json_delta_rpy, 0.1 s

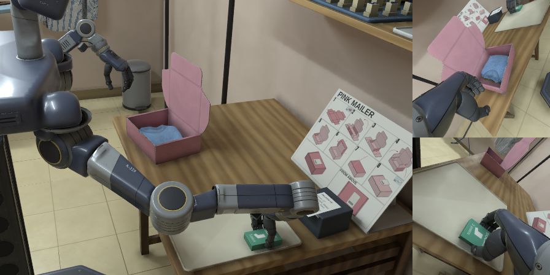R 551 -374 805, 0 0 -100, -1 100 0, 47, tips 17 16 124, 20 78 125, 4 78 125, -12 78 122, -27 73 109. L 312 377 960, -1 0 -100, -85 53 0, 35, tips 15 -22 124, 21 -71 125, 4 -72 125, -12 -72 122, -28 -74 109. Base. Camera 47 -1132 1596, 34 81 -49, 93 -36 5

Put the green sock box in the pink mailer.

{"right": {"position": {"x": 0.0, "y": -0.2, "z": 7.2}, "grip": 0.34}, "left": {"grip": 0.36}}
